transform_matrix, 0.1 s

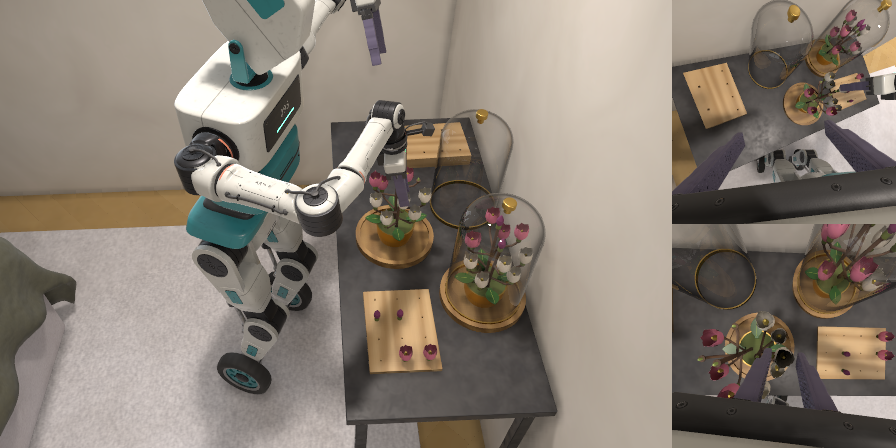R 456 20 257, 20 6 -98, 28 -96 0, 39. L 281 325 445, 33 -27 -90, 18 -92 34, 128. Base. Camera 677 -1008 1336, -24 61 -75, 93 36 -1
right matrix: 0.939 0.276 0.205 0.456 0.271 -0.961 0.055 0.020 0.212 0.004 -0.977 0.257; gripper: 0.039
left matrix: 0.927 0.180 0.330 0.281 0.275 -0.923 -0.269 0.325 0.256 0.340 -0.905 0.445; gripper: 0.128
base: 0.000 0.000 0.000

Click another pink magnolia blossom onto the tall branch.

right matrix: 0.939 0.276 0.204 0.458 0.270 -0.961 0.055 0.015 0.211 0.004 -0.977 0.290
